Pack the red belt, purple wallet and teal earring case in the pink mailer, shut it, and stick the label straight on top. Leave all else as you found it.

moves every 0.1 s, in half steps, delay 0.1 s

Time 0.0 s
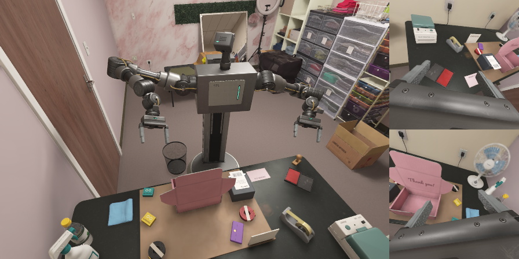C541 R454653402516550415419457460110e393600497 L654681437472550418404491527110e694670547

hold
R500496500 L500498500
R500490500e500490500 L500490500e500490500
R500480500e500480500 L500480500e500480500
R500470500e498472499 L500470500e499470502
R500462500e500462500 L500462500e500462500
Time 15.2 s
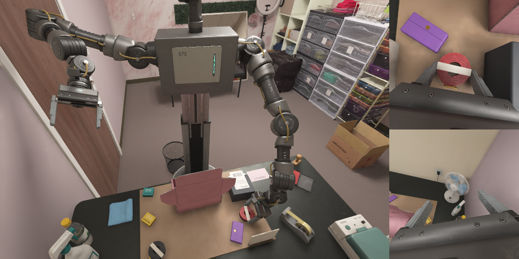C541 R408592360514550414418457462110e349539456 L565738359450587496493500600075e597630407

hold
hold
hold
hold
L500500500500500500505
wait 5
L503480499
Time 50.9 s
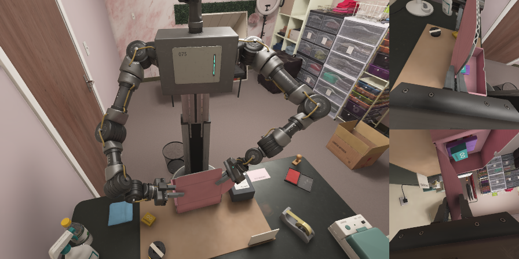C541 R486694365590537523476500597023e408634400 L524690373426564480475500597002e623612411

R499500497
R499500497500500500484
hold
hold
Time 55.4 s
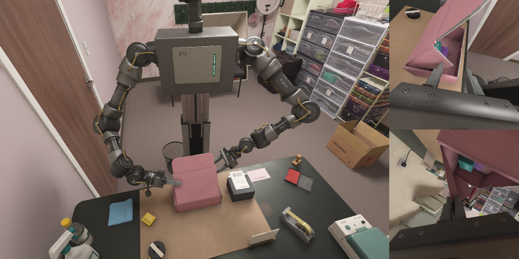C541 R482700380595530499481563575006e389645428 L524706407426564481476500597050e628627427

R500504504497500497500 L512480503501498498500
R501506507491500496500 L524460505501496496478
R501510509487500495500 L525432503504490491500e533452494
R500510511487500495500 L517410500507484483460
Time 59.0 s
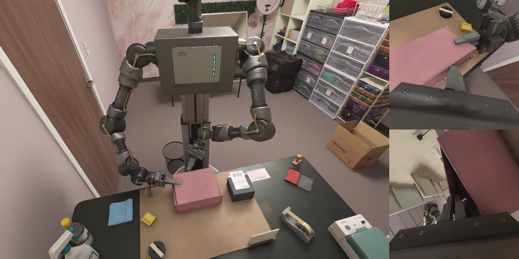C541 R480711387598512488492595531006e393651436 L492704403459571443418500558000e581640411

L537504461493502506500e559508524
L521514476497500503500e534510522
L506512490e512508513
hold
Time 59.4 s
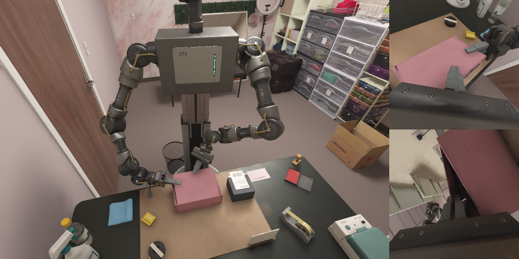C541 R480711387598513487491595531006e392651436 L498705396456567440419500559000e589642415

hold
hold
hold
R500500500501500498526
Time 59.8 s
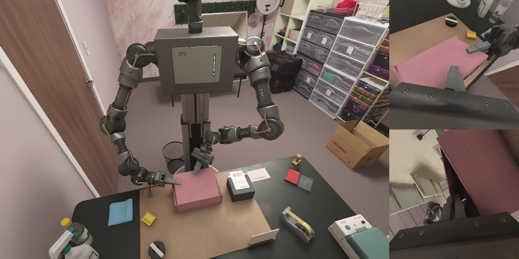C541 R480711387598513488492595531006e392651436 L498705396456567440419500559000e589642415

hold
hold
hold
hold
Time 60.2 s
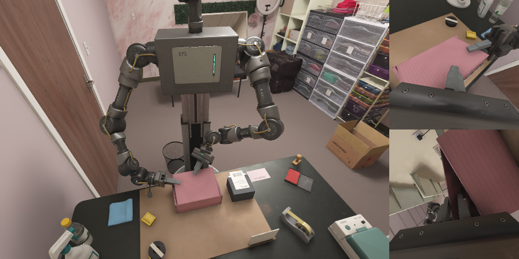C541 R480712387598512488492595532032e393651436 L498705396456567440419500559000e589642415

R502500501
R495498502
R484496502
R468492504
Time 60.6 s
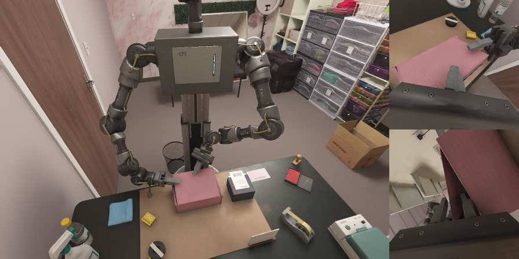C541 R479711387598512488492595532032e392651436 L498705396456567440419500559000e589642415

R454490507
R448490505496498505492 L499506502
R455490504492496510500 L498516506e500514515
R472490500484492519468 L496526509e497520523
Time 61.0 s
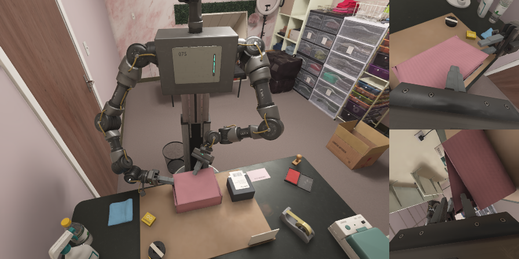C541 R469709388598515488489595529024e384647438 L498706397456567440419500559000e589643416

R491494496477488531500 L497536512e497524529
R506494491468484543500 L497538512e498528536
R515494491463480548500 L498538510e500528537
R518492488460478551500 L500532506
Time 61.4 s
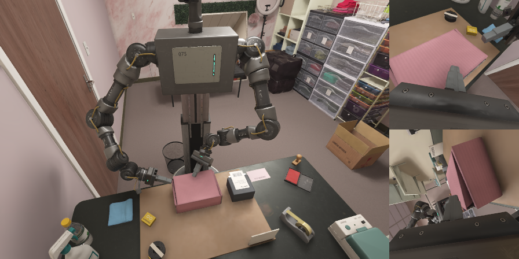C541 R469708387592539493461592506000e378640434 L497714399456567440419500559000e589649423

R519492486459478548500 L501526503
R519492486457476543500 L499522502
R519492486453472535500 L499516502
R519490486451468525500 L500508500
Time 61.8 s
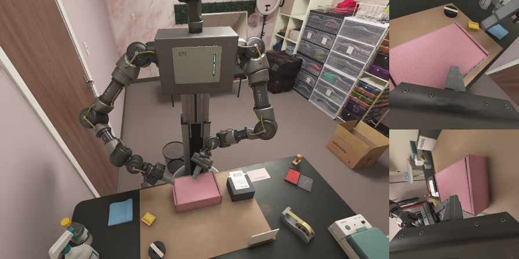C541 R473706385578561492439575475000e377636429 L497718399456567440419500559000e588650425

R520488489450462517500 L502506501
R520488489450458512500
R520488489451454508500
R520486489451454508500
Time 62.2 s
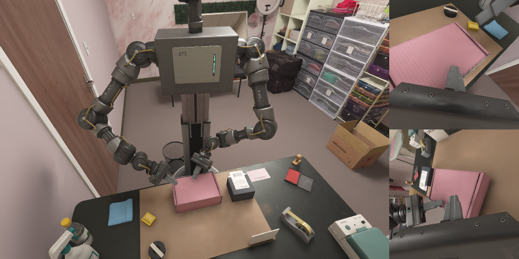C541 R477704382573567489447548430000e379633422 L497718399456567440419500559000e588650425

R520486489452454507500
R520488489452456507500
R517488490452458507500
R515490491459464505500
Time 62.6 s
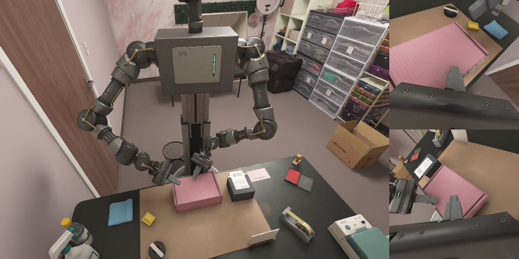C541 R481701380573567489472516405000e381631418 L497718399456567440419500559000e588650425

R511492494468470504500
R509494495480480503500
hold
hold
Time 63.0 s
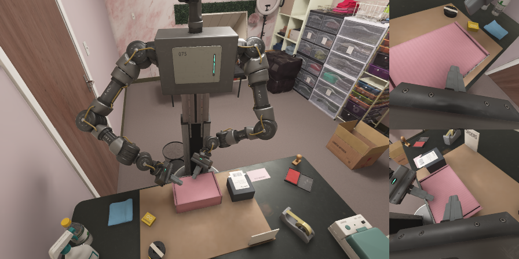C541 R483700379574567490486500401000e381630416 L497718399456567440419500559000e588650425

hold
L504490501502500501500
L508476501503498503529
L514462503503492510500
L523462507505488515540
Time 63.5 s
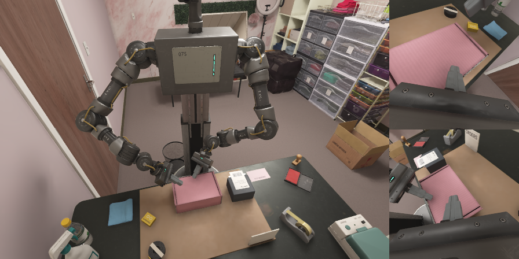C541 R483700379574567490486500401000e381630416 L497716399456567440419498558000e589650424

L532470513509484521537
L538478513511482526500
L543486517511480530500
L543490517511478530500
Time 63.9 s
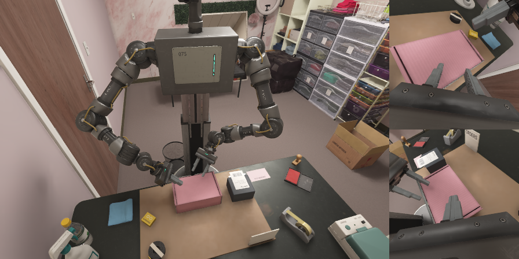C541 R483700379574567490486500401000e381630416 L505709402452563439414481547052e600649430

L543492517511478530500
L543492517511478530500
L545492518511478530500
L545494518512480529500e539492531
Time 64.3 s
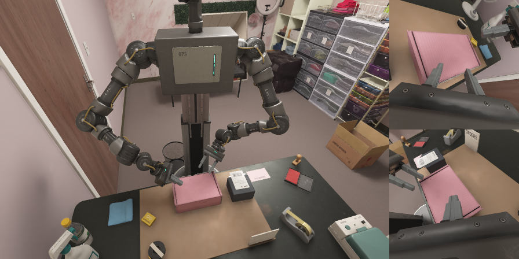C541 R483700379574567490486500401000e381630416 L514707406449558436414458531052e609649438

L546494519512480529500e538492528
L546496519511478530500e537492532
L546496519511478530500
L546494519511478530500
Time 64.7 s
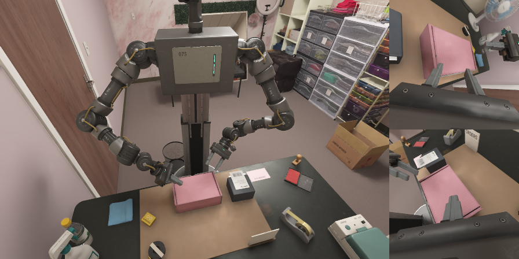C541 R483700379574567490486500401000e381630416 L523706410447552433422438514052e617647444

L547496517512478529500
L547498517512480529500
L548500515511480530500
L550500516511478530500
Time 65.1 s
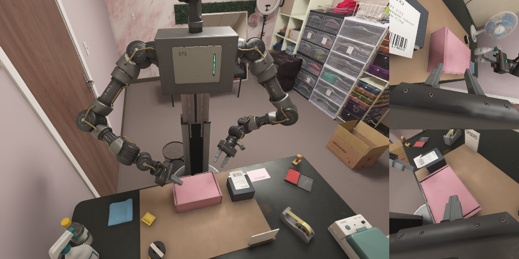C541 R483700379574567490486500401000e381630416 L532705413447547430434425499052e622646450

L550502514511478530500
L550502514512478529500e522490526
L552502515512478529500e521490523
L552502515512478529500
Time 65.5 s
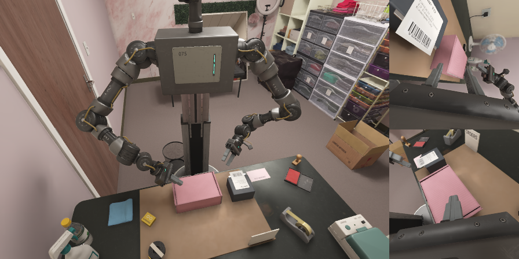C541 R483700379574567490486500401000e381630416 L544706416449542425457412481052e629643458

L552504517511480530500
L553506517511480530500
L553506517511478530500
L552506517512478529500
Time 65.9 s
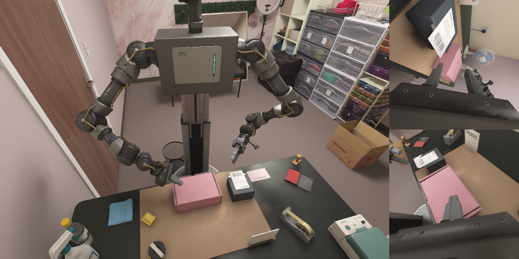C541 R483700379574567490486500401000e381630416 L555707420452537421480407468052e633641465

L546510514511480526500e511494541
L540514508510482523500
L527524498508486518500
L512530487506492513500
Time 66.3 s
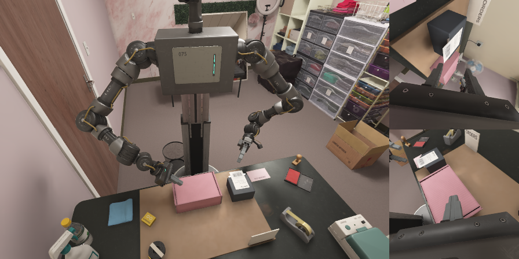C541 R483700379574567490486500401000e381630416 L564709422456535417503408460052e634641471

L499530480502496505500
L495524481
L494514489
L497506497500500500500
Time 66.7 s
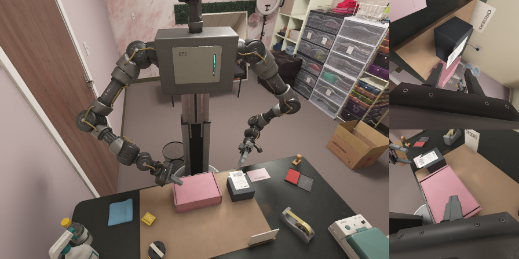C541 R483700379574567490486500401000e381630416 L564715419457535417507409459052e631643470

hold
hold
hold
L498502495
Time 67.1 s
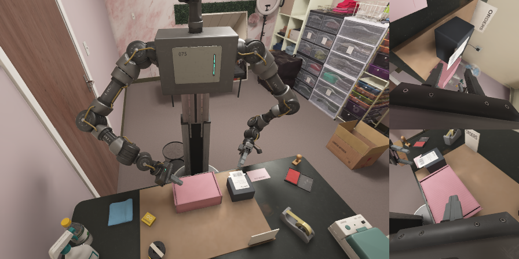C541 R483700379574567490486500401000e381630416 L564715419457534416508409459052e630644471

L494504489
L490508483500498500500
L487510478
L486510475
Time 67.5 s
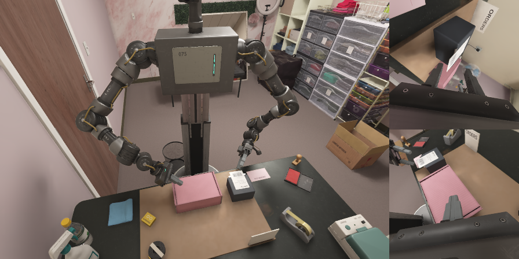C541 R483700379574567490486500401000e381630416 L562716416458534416508409459052e629644470

L486510475
L489510478
L492506484
L497502492
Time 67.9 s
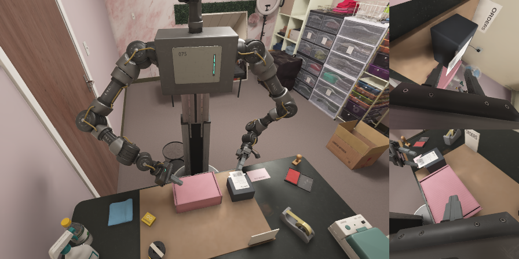C541 R483700379574567490486500401000e381630416 L560718411458534416508409459052e626647467

hold
hold
L500500500500500500460
L500500500500500500460
L500500500500500500460
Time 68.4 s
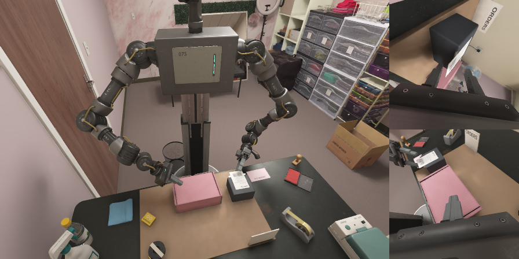C541 R483700379574567490486500401000e381630416 L560718410458534416508409459048e626647467

L500500500500500500460
hold
hold
hold
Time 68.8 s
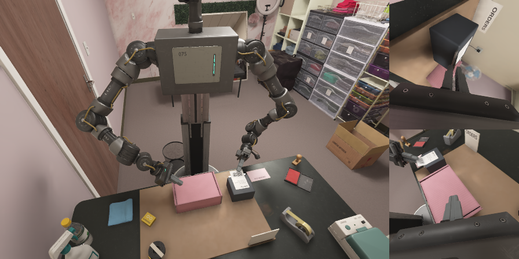C541 R483700379574567490486500401000e381630416 L560718410458534416508409459000e626647467

hold
hold
hold
L499492502
L499480504
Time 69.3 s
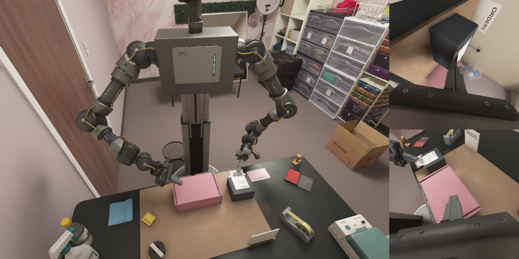C541 R483700379574567490486500401000e381630416 L560718410458534416508409459000e627647467

L500460506
L497444507e528474494
L488434508e526474493
L474432505e517484494
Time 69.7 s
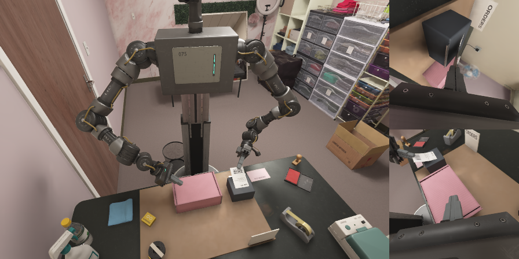C541 R483700379574567490486500401000e381630416 L559709412458535416508409458000e632642466

L452446491e495504491
L428464482500498500500e469526485
L408482471e444544479
L399496466e429552473
